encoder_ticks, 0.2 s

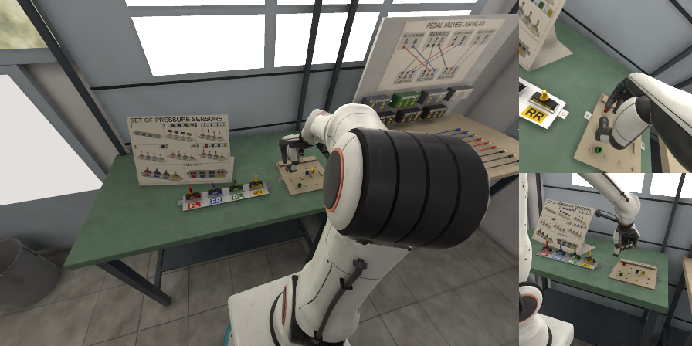R joints 27 0 117 17 39 -51, 561 -166 946, -4 5 -100, 100 -7 -4, 9, tips 25 45 155, 25 89 157, 9 61 105, -14 57 93, -30 56 84. Torso joints 422. Base. Camera 19 132 1492, 68 -21 -70, -30 -95 0
2354,2047,3385,2243,2495,1466,9,25,45,155,25,89,157,9,61,105,-14,57,93,-30,56,84,422,0,0,2048

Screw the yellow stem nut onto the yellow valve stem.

2431,2110,3341,2336,2542,1232,9,24,44,155,25,88,156,9,62,106,-14,57,93,-30,56,84,422,0,0,2048
